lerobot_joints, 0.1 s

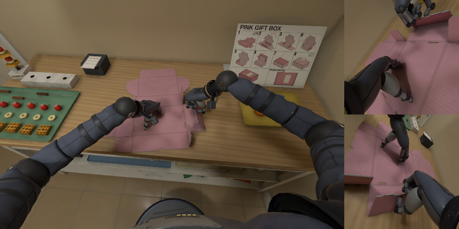R joints 45 46 -55 99 69 -61 -15, 525 -163 51, -3 -5 -100, 55 83 -5, 5, tips 16 19 106, 20 35 72, 6 43 74, -10 40 66, -22 39 60. L joints 41 26 -61 98 34 -62 22, 529 22 15, 2 -1 -100, -78 62 -2, 96, tips 14 10 124, 21 -100 126, 4 -105 124, -13 -102 122, -28 -101 104. Torso joints 720. Base. Head -8 54. Camera 118 -10 602, 58 -8 -81, -14 -99 0
{"right_j1.pos": 45.1, "right_j2.pos": 45.6, "right_j3.pos": -55.1, "right_j4.pos": 99.4, "right_j5.pos": 69.0, "right_j6.pos": -61.3, "right_j7.pos": -14.9, "right_grip.pos": 5, "right_thumb_x.pos": 16.0, "right_thumb_y.pos": 19.4, "right_thumb_z.pos": 106.3, "right_index_x.pos": 19.7, "right_index_y.pos": 34.9, "right_index_z.pos": 71.9, "right_middle_x.pos": 6.2, "right_middle_y.pos": 43.5, "right_middle_z.pos": 74.2, "right_ring_x.pos": -9.9, "right_ring_y.pos": 40.2, "right_ring_z.pos": 66.1, "right_little_x.pos": -21.5, "right_little_y.pos": 39.0, "right_little_z.pos": 60.0, "left_j1.pos": 41.4, "left_j2.pos": 26.0, "left_j3.pos": -60.8, "left_j4.pos": 98.2, "left_j5.pos": 34.5, "left_j6.pos": -62.0, "left_j7.pos": 21.9, "left_grip.pos": 100, "left_thumb_x.pos": 13.9, "left_thumb_y.pos": 9.9, "left_thumb_z.pos": 123.6, "left_index_x.pos": 20.8, "left_index_y.pos": -100.4, "left_index_z.pos": 125.9, "left_middle_x.pos": 4.0, "left_middle_y.pos": -104.9, "left_middle_z.pos": 123.8, "left_ring_x.pos": -12.5, "left_ring_y.pos": -101.9, "left_ring_z.pos": 121.6, "left_little_x.pos": -28.2, "left_little_y.pos": -101.3, "left_little_z.pos": 104.0, "t1.pos": 720.0, "forward.pos": 0.0, "left.pos": 0.0, "turn_left.pos": 0.0, "pan.pos": -8.0, "tilt.pos": 54.1}

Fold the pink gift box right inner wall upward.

{"right_j1.pos": 44.7, "right_j2.pos": 42.5, "right_j3.pos": -56.3, "right_j4.pos": 97.6, "right_j5.pos": 66.2, "right_j6.pos": -60.2, "right_j7.pos": -13.7, "right_grip.pos": 6, "right_thumb_x.pos": 16.2, "right_thumb_y.pos": 19.1, "right_thumb_z.pos": 106.1, "right_index_x.pos": 19.8, "right_index_y.pos": 34.9, "right_index_z.pos": 71.8, "right_middle_x.pos": 6.2, "right_middle_y.pos": 43.2, "right_middle_z.pos": 74.5, "right_ring_x.pos": -9.9, "right_ring_y.pos": 40.3, "right_ring_z.pos": 66.4, "right_little_x.pos": -21.3, "right_little_y.pos": 39.0, "right_little_z.pos": 60.1, "left_j1.pos": 41.0, "left_j2.pos": 25.6, "left_j3.pos": -61.4, "left_j4.pos": 96.0, "left_j5.pos": 35.3, "left_j6.pos": -61.7, "left_j7.pos": 21.1, "left_grip.pos": 86, "left_thumb_x.pos": 14.8, "left_thumb_y.pos": 7.0, "left_thumb_z.pos": 124.4, "left_index_x.pos": 20.9, "left_index_y.pos": -100.1, "left_index_z.pos": 125.9, "left_middle_x.pos": 3.7, "left_middle_y.pos": -101.0, "left_middle_z.pos": 125.7, "left_ring_x.pos": -12.6, "left_ring_y.pos": -101.9, "left_ring_z.pos": 121.5, "left_little_x.pos": -28.1, "left_little_y.pos": -101.4, "left_little_z.pos": 104.2, "t1.pos": 719.1, "forward.pos": 0.0, "left.pos": 0.0, "turn_left.pos": 0.0, "pan.pos": -8.1, "tilt.pos": 54.1}
